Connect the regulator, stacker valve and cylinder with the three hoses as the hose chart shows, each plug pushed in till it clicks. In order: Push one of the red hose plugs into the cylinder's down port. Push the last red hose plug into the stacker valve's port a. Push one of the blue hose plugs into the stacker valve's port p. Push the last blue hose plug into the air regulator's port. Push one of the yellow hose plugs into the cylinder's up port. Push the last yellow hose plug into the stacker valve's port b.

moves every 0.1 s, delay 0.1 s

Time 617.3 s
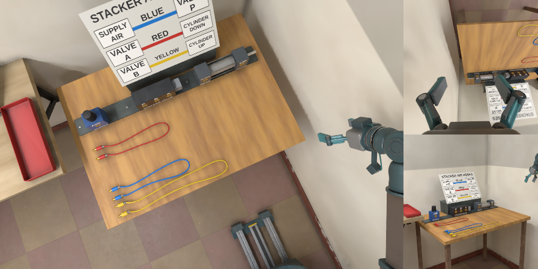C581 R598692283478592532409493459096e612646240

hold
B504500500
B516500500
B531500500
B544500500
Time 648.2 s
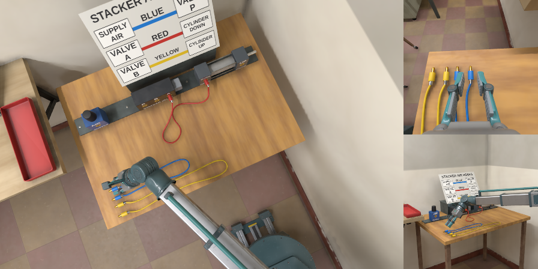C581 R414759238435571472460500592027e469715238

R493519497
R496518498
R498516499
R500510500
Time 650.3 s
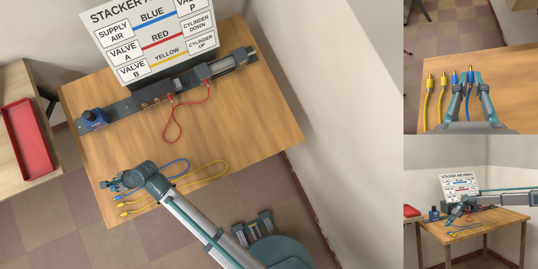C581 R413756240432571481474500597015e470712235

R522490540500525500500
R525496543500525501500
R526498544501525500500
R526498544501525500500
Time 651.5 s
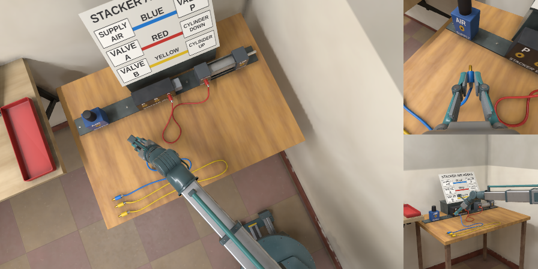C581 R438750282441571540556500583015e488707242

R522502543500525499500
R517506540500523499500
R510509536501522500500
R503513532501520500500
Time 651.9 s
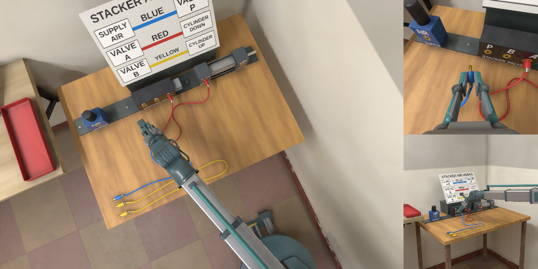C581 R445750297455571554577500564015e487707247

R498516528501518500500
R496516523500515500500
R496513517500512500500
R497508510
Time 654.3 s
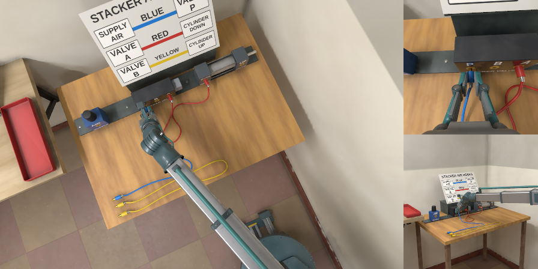C581 R442757314472571565592500540015e475714259

R496500509
R495500510
R495501510
hold
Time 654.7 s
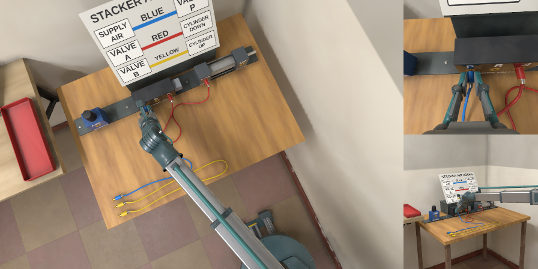C581 R442757315472572564592500540015e474713260

hold
hold
R499500501
R501500497
hold
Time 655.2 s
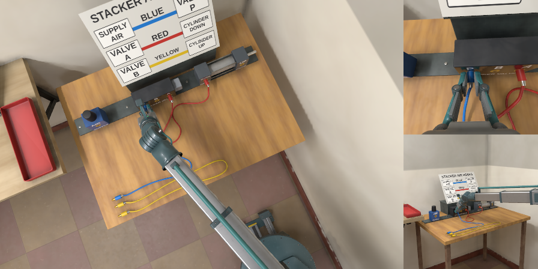C581 R442757316472572564592500540015e474713261

R501500497
hold
hold
R501500498500500500514
R501500499500500500512
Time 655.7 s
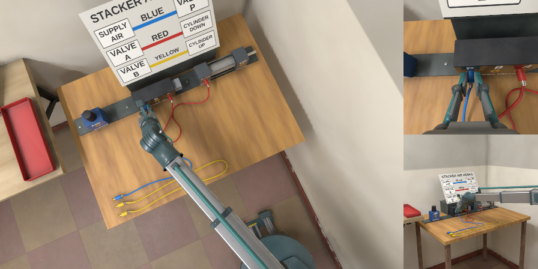C581 R442757316472571565592500540015e475714260

hold
hold
R500500500
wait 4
R502493494
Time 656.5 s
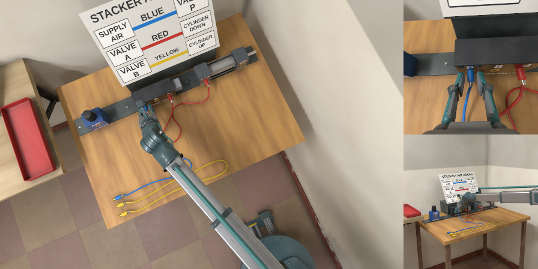C581 R442757315472571565592500540027e475714260

R505485488500498500500
R508476479500493500500
R509472473500486500503
R504476467500481500503
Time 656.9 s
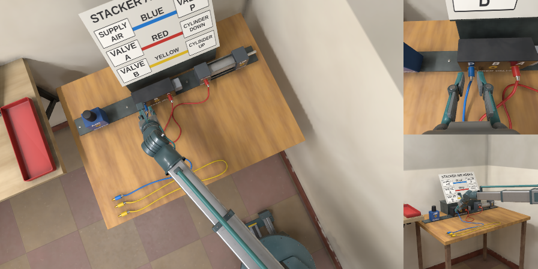C581 R444752311469571564590500544027e477710257

R497483463500478500497
R490493458500476500500
R485500456500476500500
R483503454500476500500
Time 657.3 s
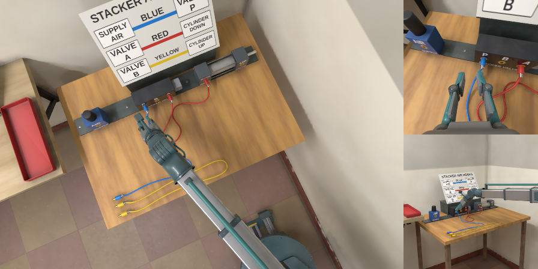C581 R442747298454571554576500565025e485704250

R483504454500476501500
R483504453500475501500
R483503453500475501503
R483503453500475500503
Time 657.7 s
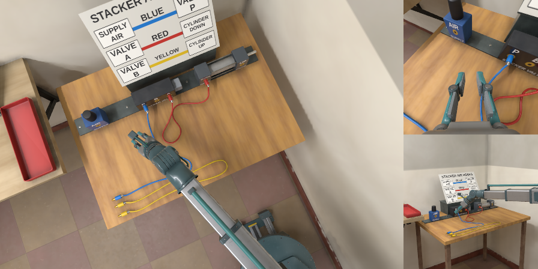C581 R436748280439570537552500586025e488706241

R483504453499475500503
R483504453499476500503
R484504453500476500503
R484503453500476500503
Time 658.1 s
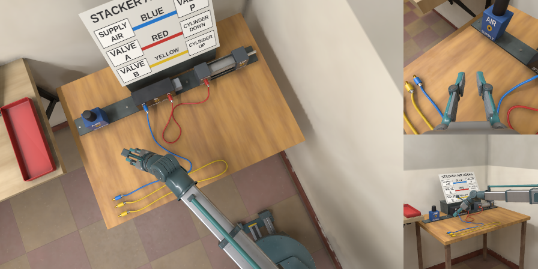C581 R431749266432571520529500596025e487706238

R484504453500475500496
R484505454499475501500
R484507454499475501500
R485509455499476500500
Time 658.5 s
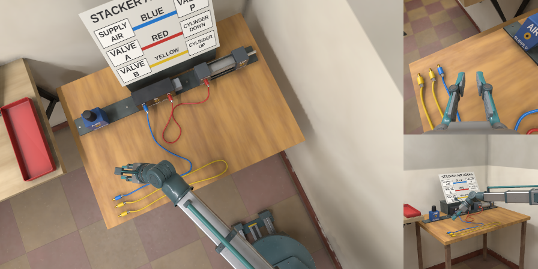C581 R425751250429570501501500600023e484707233

R485513456500476500500
R486516459500477500500
R488517464500479500500
R491514472500483500500
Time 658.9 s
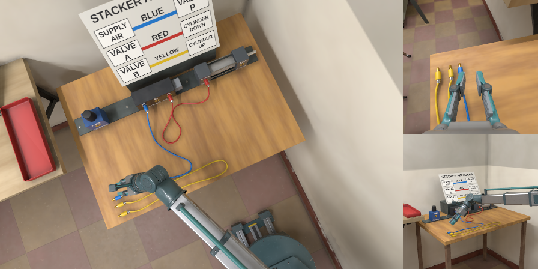C581 R420755236432570481474500596023e478711230

R494510480500488500500
R497506489499493500500
hold
hold
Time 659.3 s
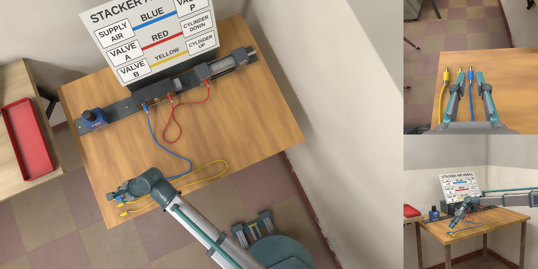C581 R418759229435570472461500592023e474714229

hold
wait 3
R496506499
R492512498
R491517498
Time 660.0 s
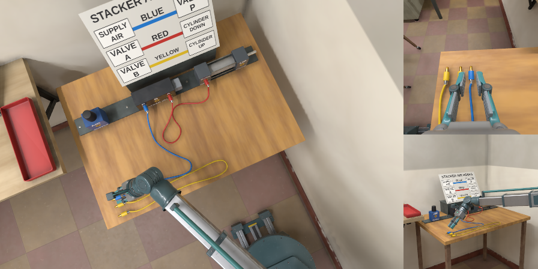C581 R418759229435570471460501592023e474715229

R492519498
R496518499
R498516499
R499511500
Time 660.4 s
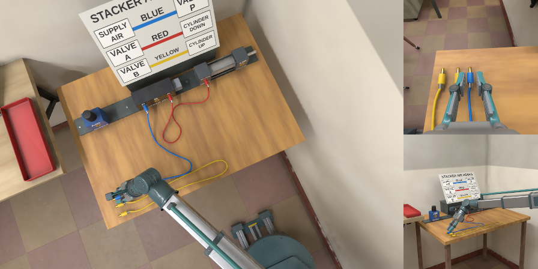C581 R415765229435570471460501592023e471720229

hold
R500502500501500500500
R500500500501500500477
hold
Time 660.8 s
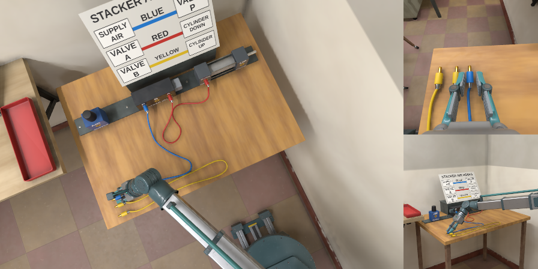C581 R415768229435570471460501592023e471723229

R500500500
hold
hold
hold
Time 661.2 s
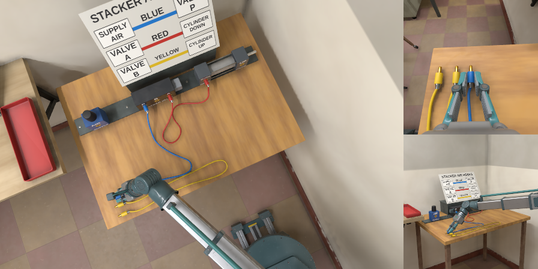C581 R415768229435570472460500592015e471723229

hold
hold
R500490501500501500500
R499480502500504500500
R498470505500510500500
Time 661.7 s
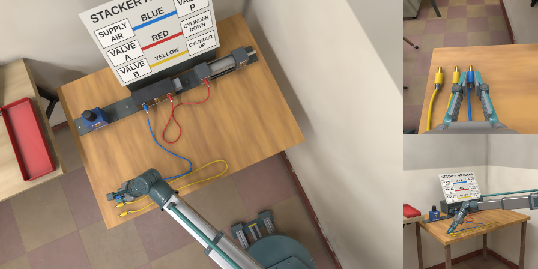C581 R415767229435570472461500592015e471722229

R497467508500516500500
R496468514500521500500
R494471519500523501500
R492479526500524501500
